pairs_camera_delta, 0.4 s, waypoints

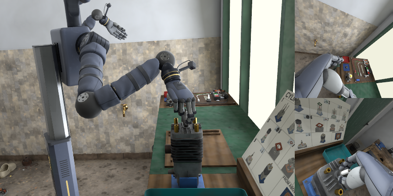R 133 74 896, 7 96 26, 40 21 -89, 14, tips 14 31 124, 24 59 126, 6 60 125, -10 43 56, -22 41 51. L -156 -453 1814, 85 52 -4, -1 -6 -100, 96, tips 15 12 123, 21 -106 124, 4 -106 125, -13 -107 122, -28 -104 102. Base. Camera 576, -7 -96 -26

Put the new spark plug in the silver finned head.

R: position x=-1 y=+1 z=+0 rotation rx=+1.4 ry=+19.0 rz=+5.2 grip=-14 thumb thumb_x=+2 thumb_y=+19 thumb_z=-6 index index_x=-3 index_y=-13 index_z=-5 middle middle_x=+0 middle_y=-8 middle_z=-3 ring ring_x=+0 ring_y=+0 ring_z=+0 little little_x=+1 little_y=-1 little_z=+1 | L: position x=-1 y=+0 z=+0 | base forward=+0 left=+0 turn_left=+0.0
